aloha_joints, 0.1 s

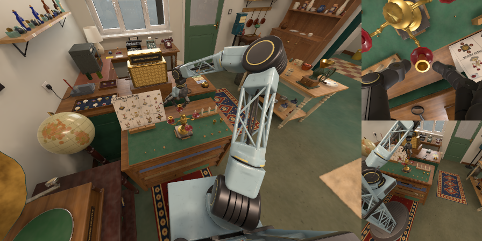R joints 30 46 56 97 -43 59 -30, 749 98 255, 2 2 -100, 34 94 2, 42, tips 0 -33 176, 30 123 158, 0 32 178, -30 123 158. Torso joints 536. Base. Head -8 49. Camera 18 193 909, 65 -9 -75, -14 -99 0
[0.517, 0.807, 0.974, 1.691, -0.752, 1.037, -0.524, 0.27, 0.000, -0.033, 0.176, 0.030, 0.123, 0.158, 0.000, 0.032, 0.178, -0.030, 0.123, 0.158, 0.536, 0.000, 0.000, 0.000, -0.140, 0.854]

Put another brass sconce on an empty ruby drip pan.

[0.595, 0.786, 1.013, 1.700, -0.741, 1.064, -0.575, 0.28, 0.000, -0.034, 0.176, 0.030, 0.124, 0.158, 0.000, 0.032, 0.178, -0.030, 0.123, 0.158, 0.535, 0.000, 0.000, 0.000, -0.142, 0.854]
